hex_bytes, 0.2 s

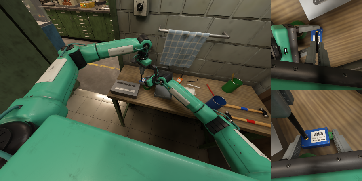R 64 540 536, -60 59 55, 67 0 74, 69. L 45 440 522, 0 100 1, -64 -1 77, 6. Base. Camera 1359, 0 78 62, 100 0 0

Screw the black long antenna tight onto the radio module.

80080080080080080075E8008018008127F7932FFF800800800
